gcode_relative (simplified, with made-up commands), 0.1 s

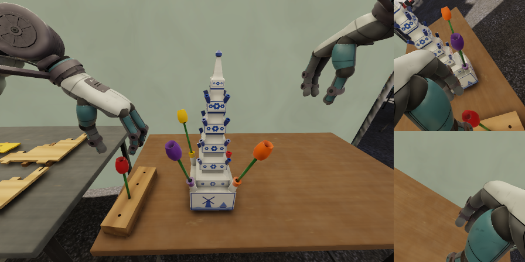R 727 -232 1143, 1 0 -100, 98 17 1, 49, tips 21 23 153, 29 93 154, 6 93 154. L 546 263 1035, -1 4 -100, -25 97 4, 52, tips 21 -22 153, 30 -94 155, 6 -94 155. Head 10 28. Camera 271 16 1245, 87 15 -47, 17 -98 0

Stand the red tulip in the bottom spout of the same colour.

T1 G91 G1 X0.0 Y-0.1 Z0.0 A0.0 B0.0 C0.0 S49.6
T2 G91 G1 X0.3 Y0.2 Z-1.7 A0.0 B0.0 C0.0 S52.5
